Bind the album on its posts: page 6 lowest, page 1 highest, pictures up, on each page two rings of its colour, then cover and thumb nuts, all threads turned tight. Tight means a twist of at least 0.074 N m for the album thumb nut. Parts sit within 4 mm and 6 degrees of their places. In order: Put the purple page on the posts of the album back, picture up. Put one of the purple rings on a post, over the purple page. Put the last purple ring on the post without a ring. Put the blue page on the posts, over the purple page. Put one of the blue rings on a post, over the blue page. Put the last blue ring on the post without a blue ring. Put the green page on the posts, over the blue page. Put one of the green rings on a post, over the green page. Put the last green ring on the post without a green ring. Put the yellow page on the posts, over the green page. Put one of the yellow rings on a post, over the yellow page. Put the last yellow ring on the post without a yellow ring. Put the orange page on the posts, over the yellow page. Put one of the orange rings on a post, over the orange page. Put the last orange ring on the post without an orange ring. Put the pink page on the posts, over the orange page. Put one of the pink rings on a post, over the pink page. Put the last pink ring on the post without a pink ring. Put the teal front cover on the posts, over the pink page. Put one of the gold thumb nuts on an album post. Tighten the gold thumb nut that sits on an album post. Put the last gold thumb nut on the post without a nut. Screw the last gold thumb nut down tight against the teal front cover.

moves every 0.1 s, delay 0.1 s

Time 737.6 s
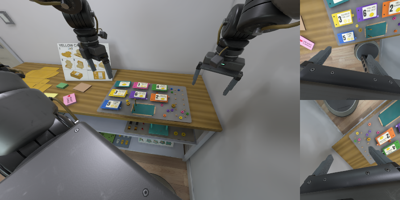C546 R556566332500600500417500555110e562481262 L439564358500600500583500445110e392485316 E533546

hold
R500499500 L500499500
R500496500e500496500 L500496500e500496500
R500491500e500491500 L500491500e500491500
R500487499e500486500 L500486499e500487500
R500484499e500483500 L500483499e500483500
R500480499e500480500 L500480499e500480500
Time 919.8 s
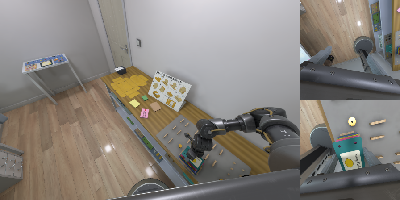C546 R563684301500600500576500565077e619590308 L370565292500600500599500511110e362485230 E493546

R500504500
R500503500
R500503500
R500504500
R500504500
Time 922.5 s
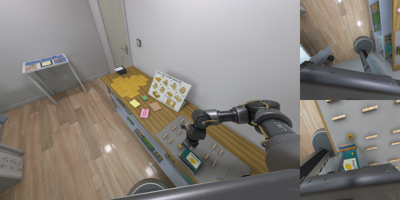C546 R556682319500600500577500564034e612586315 L371565292500600500599500511110e362486230 E493546

R494532516500500500500
R497530507
R499522503
R500512501
hold
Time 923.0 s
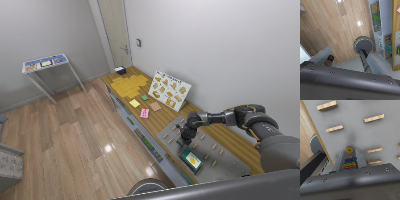C546 R554694322500600500577500564034e607593315 L370565292500600500599500511110e362486230 E493546

hold
hold
R499508499
R498516498
R499518498
R500514499
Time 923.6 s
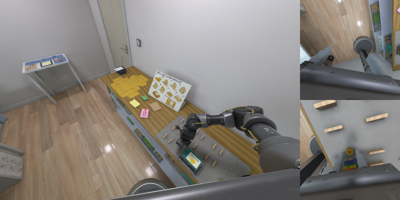C546 R554698322500600500577500564034e606596314 L370565292500600500599500511110e362486230 E493546

R499508500
hold
hold
R500499500500500500487
hold
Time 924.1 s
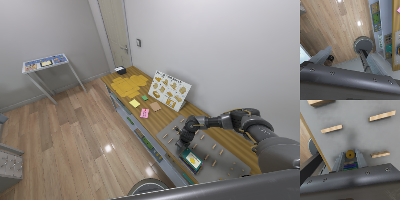C546 R554701322500600500577500564034e605597313 L370565292500600500599500511110e362486230 E493546

R500500500
hold
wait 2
R500489500
R501477499
R504463496
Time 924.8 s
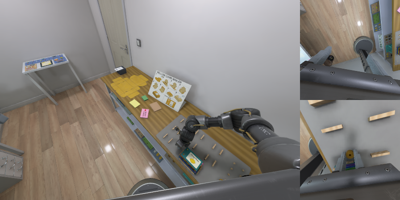C546 R554698321500600500577500564022e607595314 L370565292500600500599500511110e362486230 E493546

R507456490
R513461482
R518473476e521482494
R517489478
R512501485
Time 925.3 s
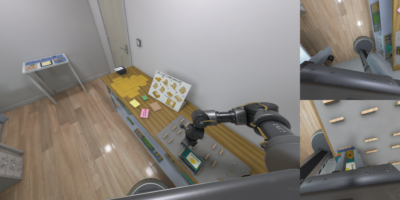C546 R560680314500600500577500564022e616585312 L370565292500600500599500511110e362486230 E493546

R506505492
hold
hold
hold
hold
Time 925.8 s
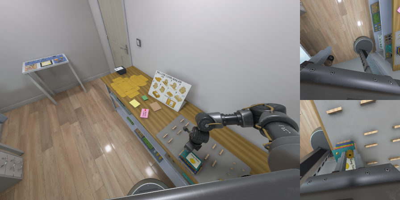C546 R562681311500600500577500564022e618586311 L370565292500600500599500511110e362485230 E493546

R500501499
R500503499
R500504500
R500504500
R500504500
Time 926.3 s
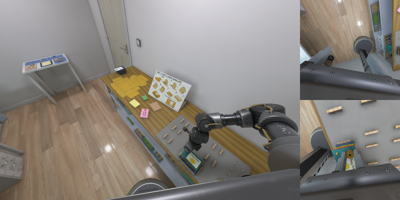C546 R562683311500600500577500564022e617587310 L370564292500600500599500511110e362485230 E493546

R500504500
R500503500
R500503500
R500503500
hold
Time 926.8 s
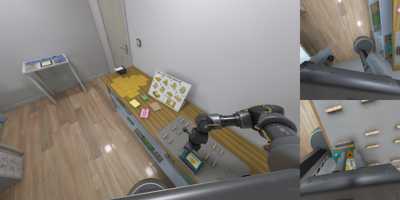C546 R562685311500600500577500564023e617588310 L370564292500600500599500511110e362485230 E493546

R500500500
hold
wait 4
R500500500500522500500
R500500500500544500500
R500500500500554500500
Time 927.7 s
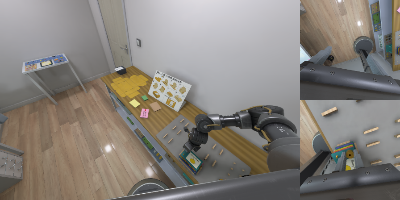C546 R562685311500600500593500538022e617589309 L370565292500600500599500511110e362485230 E493546

R500500500500554500500
R500500500500555500500
R500500499500554500500e501502498
R500500500500554500500
R500500500500554500500
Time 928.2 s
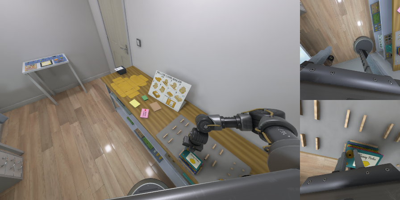C546 R562685311500600500583500445022e618591307 L370564292500600500599500511110e362485230 E493546

R500500500500555500500
R500500500500555500500
R500500500500555500500
R500500500500554500500e500502499
R500500500500554500500
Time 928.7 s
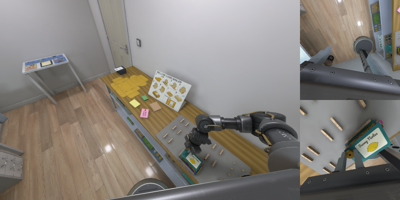C546 R562685311500600500500500400022e619593305 L370564292500600500599500511110e362485230 E493546

R500500500500555500500
R500500500500555500500
R500500499500555500500
R500500499500554500500
R500500500500555500500e500501499
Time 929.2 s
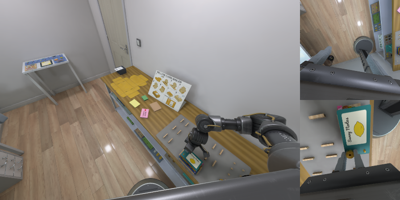C546 R562685311500600500416500446022e619595304 L370564292500600500599500511110e362485230 E493546

R500500500500554500500
R500500500500552500508
R500500499500533500500
hold
hold
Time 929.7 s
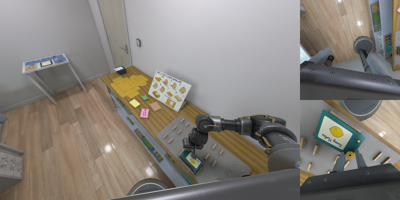C546 R562685311500600500401500512030e619596303 L370564292500600500599500511110e362485230 E493546

R499500500500496501500
R499500500500477500500
R500500500500456500500
R500500500500445500500
R501500500500443500500e500493505
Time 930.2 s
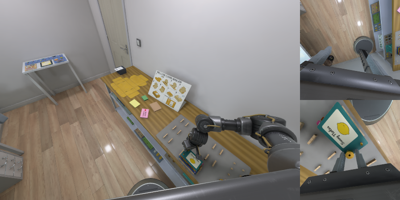C546 R562685311500600500408500460030e619596303 L370565292500600500599500511110e362485230 E493546

R500500500500443500500
R500499500500443500500
R500500500500443500500
R500500500500442500500
R500500500500443500500
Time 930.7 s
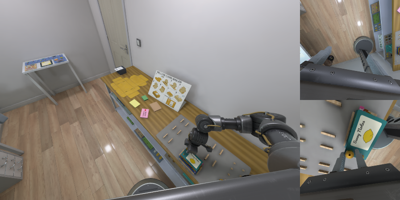C546 R562685311500600500487500401030e619593305 L370564292500600500599500511110e362485230 E493546

R500500500500442500500
R500500500500443500500e499494505
R500500500500443500500
R500499500500443500500
R500500500500442500500
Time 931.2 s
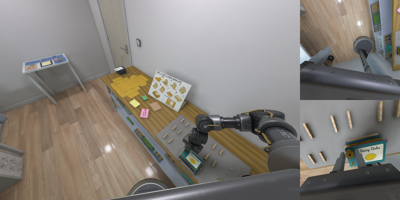C546 R562685311500600500579500438030e618591307 L370565292500600500599500511110e362485230 E493546

R500500500500443500500
R500500500500442500500e500495504
R500500500500443500500
R500500500500443500500
R501500499500442500500e500494504
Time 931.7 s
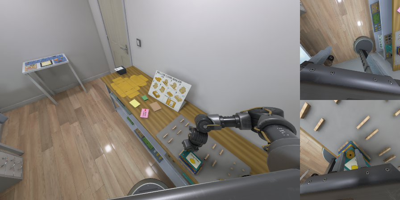C546 R562685311500600500593500536030e617590309 L370565292500600500599500511110e362485230 E493546

R500499500500442501500
R500499500500443500500
R501500500500443500500
R500500500500442500500
R500500500500443500500e498494505
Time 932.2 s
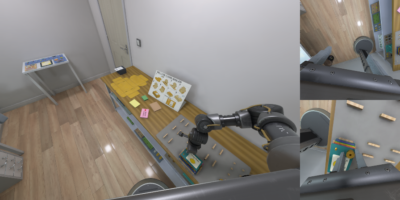C546 R562685311500600500516500599030e617587311 L370564292500600500599500511110e362485230 E493546

R500500500500443500500
R500500501500443500500
R500500500500443500500
R500500499500447500500
R500500500500466500500
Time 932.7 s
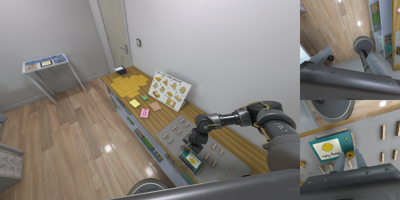C546 R562685311500600500420500560030e616585313 L370564292500600500599500511110e362485230 E493546

hold
R500500500
R500500500500500500490
hold
hold
hold
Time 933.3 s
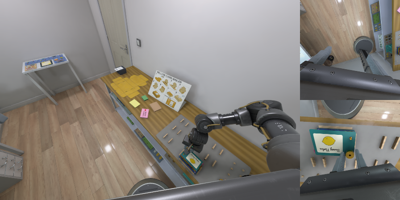C546 R562685311500600500417500556024e616584313 L370564292500600500599500511110e362485230 E493546

hold
hold
R500500499500523500496e500500500
R500500499500546500500
R500500499500556500500
R500500500500556500500
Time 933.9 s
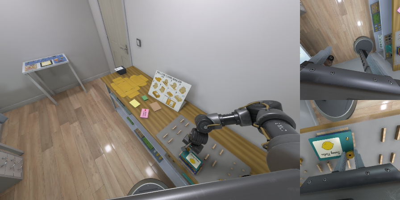C546 R562685311500600500448500585024e616586312 L370564292500600500599500511110e362485230 E493546

R500500500500556500500
R500500500500557501500e502502497
R500500500500557501500
R500500500500557500500
R500500500500557500500
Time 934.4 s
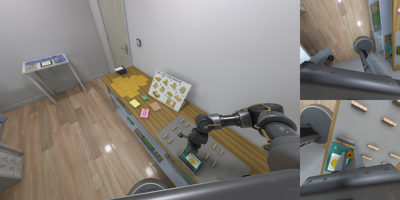C546 R562685311500600500546500589024e617587310 L370564292500600500599500511110e362485230 E493546

R500500500500558500500
R500500500500558500500
R500500499500556500500
R500500499500556500500e501502498
R500500499500557500500
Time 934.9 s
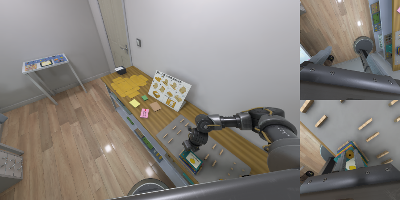C546 R562685311500600500600500506024e618590308 L370564292500600500599500511110e362485230 E493546

R500500500500557500500
R500500500500558500500
R500500500500557500500
R500500500500557500500e501502498
R500500500500558500500
